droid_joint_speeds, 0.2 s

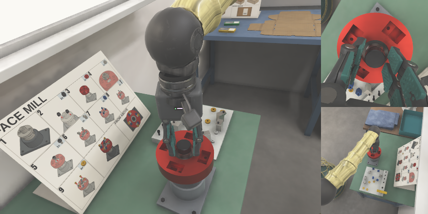R joints 114 12 69 89 -65 -76 -31, 741 135 179, 0 0 -100, 98 19 0, 39. Torso joints 568. Base. Camera 658 434 522, 30 -73 -61, -95 -28 -14

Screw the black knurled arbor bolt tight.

[-0.17, 0.05, 0.23, -0.01, -0.18, -0.18, -1.95, 0.65, -0.002, 0.000, 0.000, 0.00]
